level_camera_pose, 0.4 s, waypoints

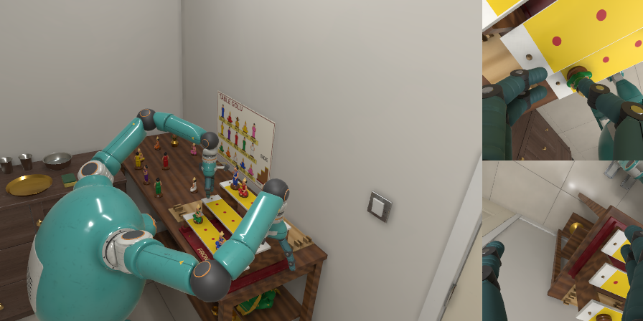R 126 768 878, 1 100 1, -90 1 45, 126, tips 0 -75 145, 12 75 146, -12 74 146. L -92 847 1365, 0 100 -2, 0 -2 -100, 34, tips 0 26 146, 12 -25 146, -12 -25 147. Base. Camera 1907, 2 45 89, 100 -5 0
R531692470501600501410501545126t500500500i500500500m500500500 L477712591500600498500498400034t500500500i500500500m500500500 B500500500

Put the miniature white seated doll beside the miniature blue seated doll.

R531692469t500499500 L470712616501600498545498411034t500501500 B499499500
